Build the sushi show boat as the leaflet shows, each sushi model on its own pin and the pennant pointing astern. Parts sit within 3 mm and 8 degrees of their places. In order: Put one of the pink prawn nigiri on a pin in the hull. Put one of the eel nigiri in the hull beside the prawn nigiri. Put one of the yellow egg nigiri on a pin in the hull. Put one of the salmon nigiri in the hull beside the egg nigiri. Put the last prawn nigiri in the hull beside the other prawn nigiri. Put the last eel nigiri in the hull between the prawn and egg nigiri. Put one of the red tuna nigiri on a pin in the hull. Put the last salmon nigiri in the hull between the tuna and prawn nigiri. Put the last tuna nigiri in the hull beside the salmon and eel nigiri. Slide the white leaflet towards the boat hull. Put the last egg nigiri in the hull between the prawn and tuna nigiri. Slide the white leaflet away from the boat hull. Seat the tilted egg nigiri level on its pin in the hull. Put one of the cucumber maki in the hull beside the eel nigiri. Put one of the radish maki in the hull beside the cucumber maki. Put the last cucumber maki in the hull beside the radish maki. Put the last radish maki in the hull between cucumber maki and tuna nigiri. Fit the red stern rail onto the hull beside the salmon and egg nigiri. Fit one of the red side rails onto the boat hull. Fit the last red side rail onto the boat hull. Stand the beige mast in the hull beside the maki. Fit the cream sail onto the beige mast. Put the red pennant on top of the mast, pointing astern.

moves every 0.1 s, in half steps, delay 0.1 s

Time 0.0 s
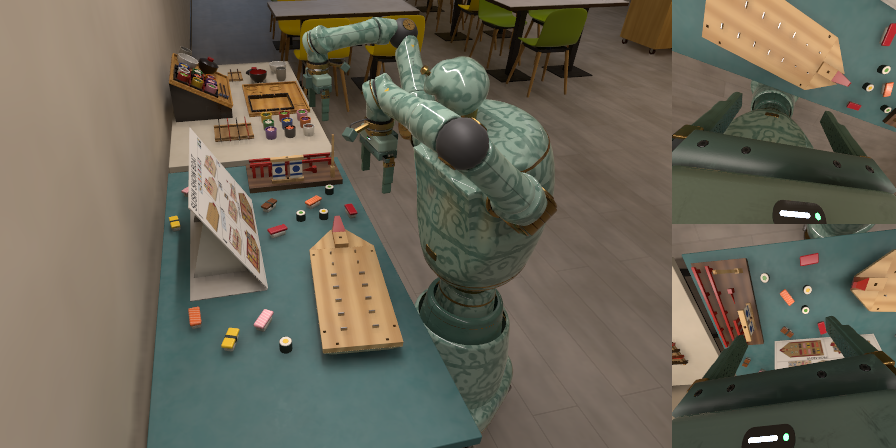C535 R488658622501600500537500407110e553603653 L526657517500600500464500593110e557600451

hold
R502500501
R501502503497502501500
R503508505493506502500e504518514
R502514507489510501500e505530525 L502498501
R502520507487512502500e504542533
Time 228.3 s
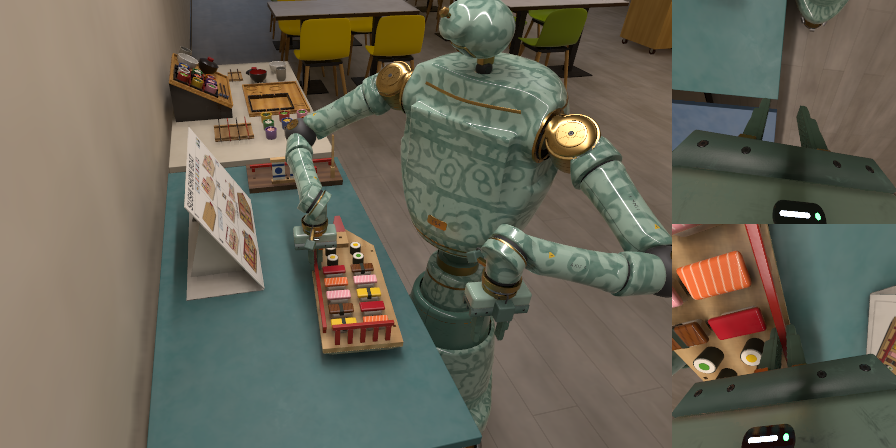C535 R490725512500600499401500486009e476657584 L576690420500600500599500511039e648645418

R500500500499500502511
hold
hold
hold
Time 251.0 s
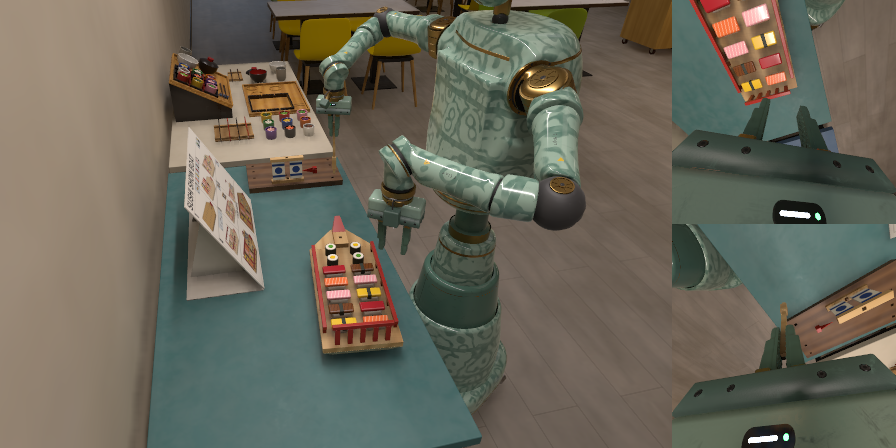C535 R500680630500600500401500515007e543602687 L533670464500600500593500463039e596617429

R507476385500556500500
R508478383500558500500
R508482383499560502500
R508484383499560502500
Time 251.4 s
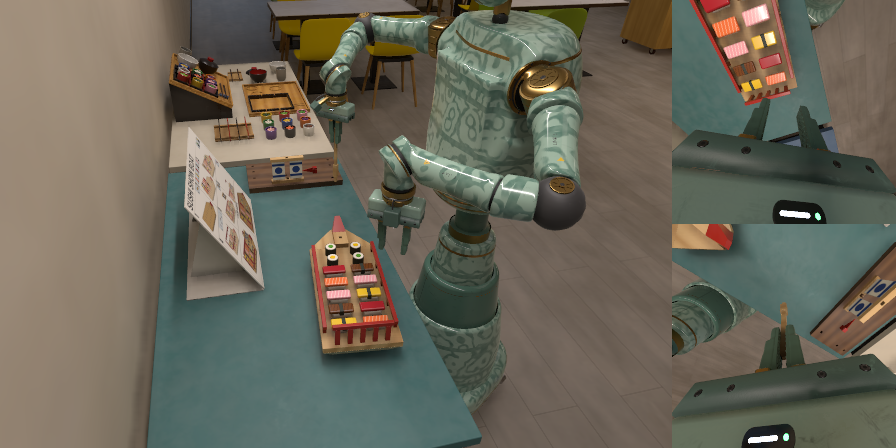C535 R502675605500600501416500554007e526604675 L533670464500600500593500463039e596617429

R508488383500560500500
R508492381500558500500
R508496381499554502500
R508500383499552502500
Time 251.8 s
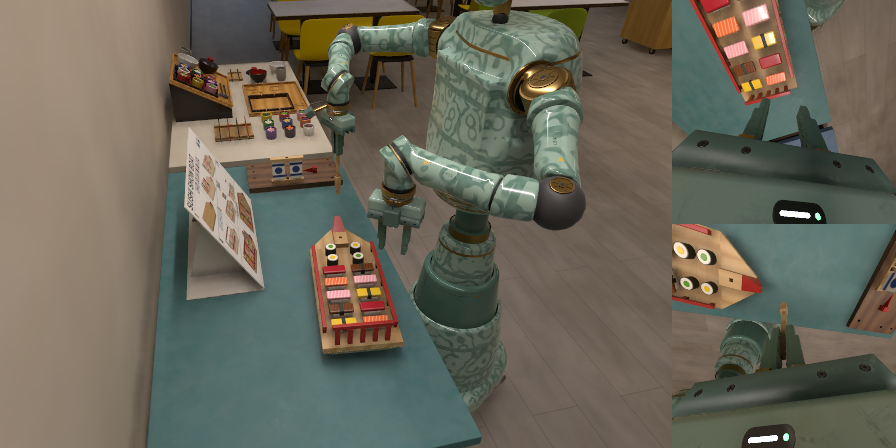C535 R504672580500600501445499584007e512608655 L533670464500600500593500463039e596617429

R508506383499548502500
R509514385499542502500
R508530396499534502500
R508544410499526502500
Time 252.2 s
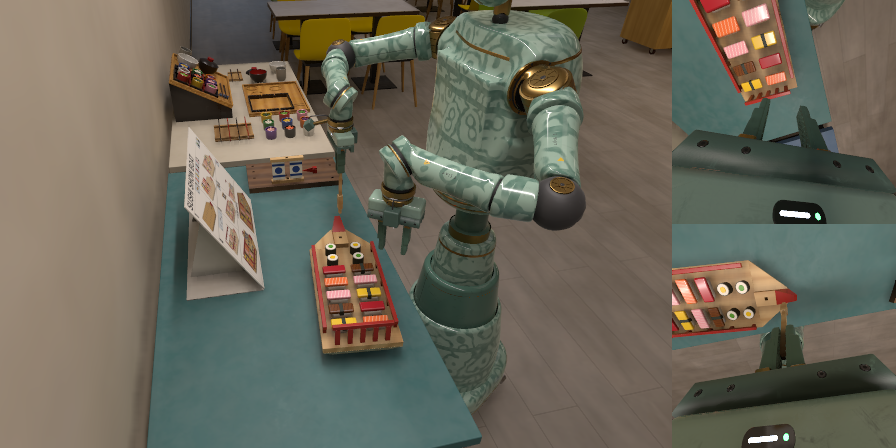C535 R506676553500600501478499598007e505616626 L533670464500600500593500463039e596617429

R505548443497516501500
R501542477497508501500
R499526497
hold
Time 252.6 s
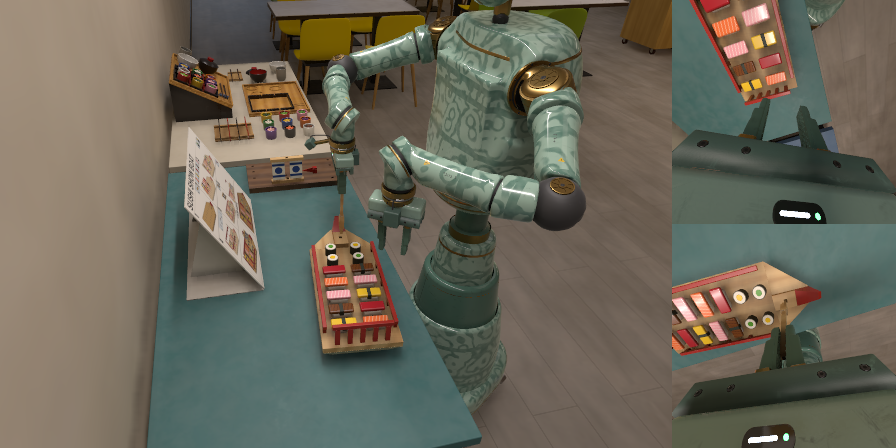C535 R507684545500600500486500599007e506622618 L533670464500600500593500463039e596617429

R499502502500500500500
R499500502
R499500502
R499502504500498500500
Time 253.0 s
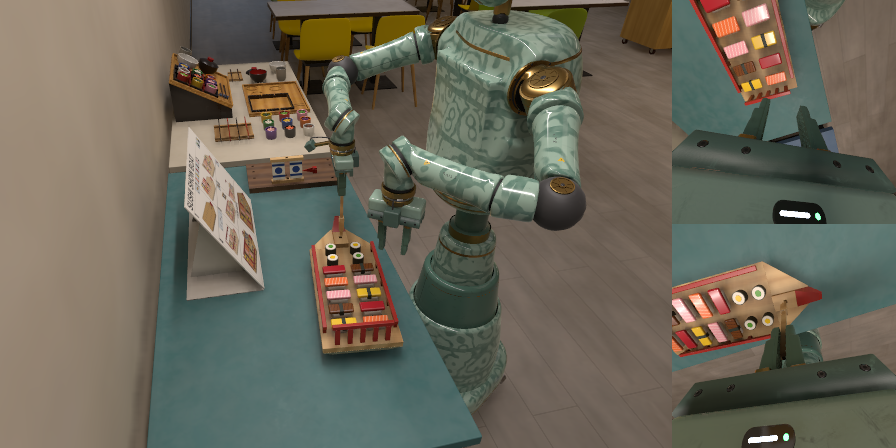C535 R506684545500600500486500599007e506622619 L533670464500600500593500463039e596617429

R498506508500494500500
R496508507500494500500
R499510504
R500510500
